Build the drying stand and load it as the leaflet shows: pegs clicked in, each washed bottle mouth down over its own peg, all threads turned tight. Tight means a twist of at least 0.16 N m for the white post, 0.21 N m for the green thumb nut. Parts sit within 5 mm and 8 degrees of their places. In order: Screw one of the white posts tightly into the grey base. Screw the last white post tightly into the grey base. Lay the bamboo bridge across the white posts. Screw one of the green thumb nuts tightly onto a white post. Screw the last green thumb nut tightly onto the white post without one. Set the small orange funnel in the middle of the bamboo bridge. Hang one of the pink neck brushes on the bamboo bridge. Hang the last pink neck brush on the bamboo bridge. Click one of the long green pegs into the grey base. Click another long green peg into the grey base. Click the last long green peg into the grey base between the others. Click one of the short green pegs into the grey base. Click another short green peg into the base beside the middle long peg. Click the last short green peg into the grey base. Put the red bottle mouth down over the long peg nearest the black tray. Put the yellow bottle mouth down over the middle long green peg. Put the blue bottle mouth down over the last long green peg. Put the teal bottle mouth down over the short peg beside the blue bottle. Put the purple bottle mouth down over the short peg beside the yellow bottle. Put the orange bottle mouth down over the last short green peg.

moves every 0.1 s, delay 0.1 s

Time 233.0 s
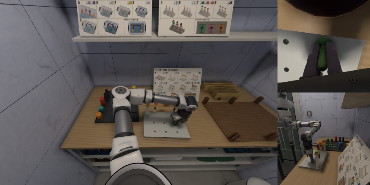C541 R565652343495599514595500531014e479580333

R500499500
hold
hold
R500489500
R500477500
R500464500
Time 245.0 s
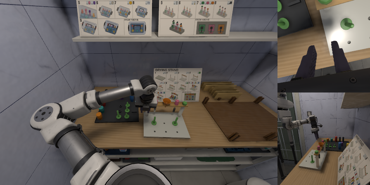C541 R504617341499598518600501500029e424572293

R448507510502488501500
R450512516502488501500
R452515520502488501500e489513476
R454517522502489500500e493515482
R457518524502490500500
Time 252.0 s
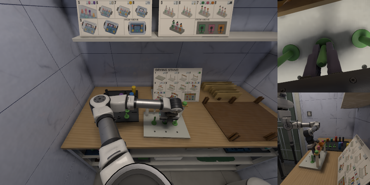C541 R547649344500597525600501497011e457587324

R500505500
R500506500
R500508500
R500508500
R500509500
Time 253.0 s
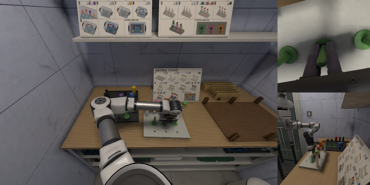C541 R547652344500597525600501497011e457588324

R500499500
hold
hold
R500499500500500500515
hold
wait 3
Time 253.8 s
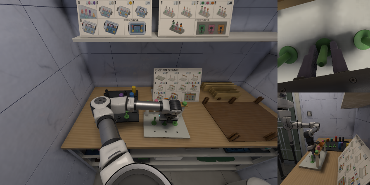C541 R547651344500597525600501497026e457588324

hold
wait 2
R500488500
R500475500
R499461499
R496453499499499500500
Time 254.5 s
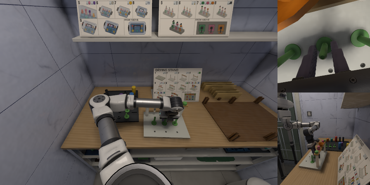C541 R547641344500597525600501497026e456582324

R486453497498495499500e489482493
R475461495498492498500
R465479493497489497500
R460497492496486497503
R458507494495485497500
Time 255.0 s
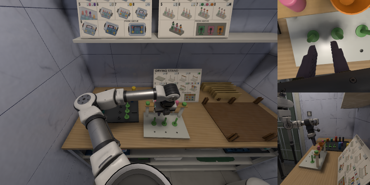C541 R532627341501598520599497514026e443579315

R458510496495485498500
R458511502496486498500e472512471
R459511511496486498500e477514473
R460510520495485498500
R461509527496485499500
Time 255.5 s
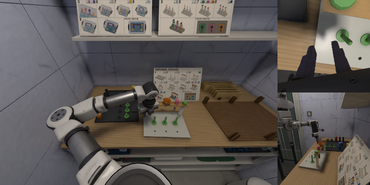C541 R510629345501599512591495541029e428582300

R462511533496486499500
R464511538496486499500
R466510542497487500500
R468508544497488500500
R470508545497488500500
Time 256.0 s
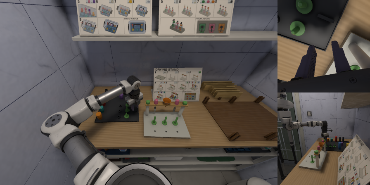C541 R491635366500600504578497563029e428584299

R472508545497489500500
R476507541498490501500
R480505535499491501500
R485504525499494501500
R490503517500496500500
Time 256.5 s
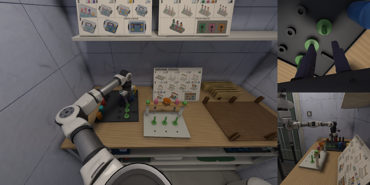C541 R478639386500600499565501576029e435584307

R496501509
R499500503
R501499500500500501500
hold
R500500500
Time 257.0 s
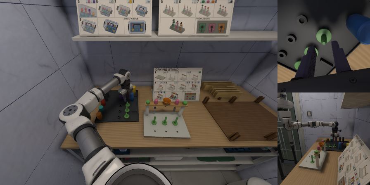C541 R477639388499600499564501577029e436584308

hold
hold
R501509500
R501518500
R500524500500500499500
R500525500
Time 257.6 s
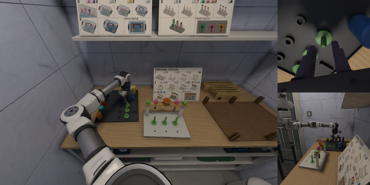C541 R477645388500600499564501577029e436587308

R500521499
R500514500
R500507500
hold
R500500500
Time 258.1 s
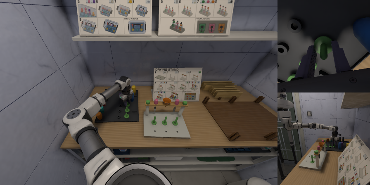C541 R477652388500600499564500577029e436590308

R500500500500500500471
hold
hold
hold
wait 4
R500490500
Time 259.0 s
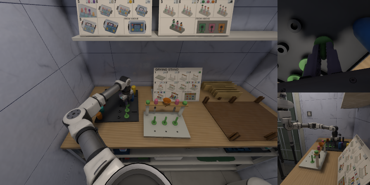C541 R477652388500600499564500577011e436590308

R500478500
R500464499
R502455496500501500500
R508455488500503500500
R515461478499505500500
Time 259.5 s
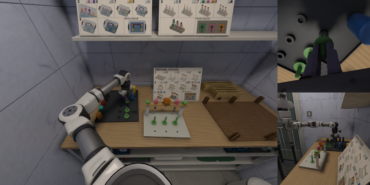C541 R478635387500600500565500576011e434581307

R521475468499507500500
R526489460500509500500
R528499457500509500500
R528504456499509500500
R529507456499510499500
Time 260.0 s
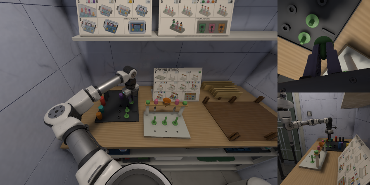C541 R492627365499600500577501564011e429578301

R530507457499510499500
R531506458499510500500
R533507459499510500500
R536507462499511499500
R538507465499512499500e511506516
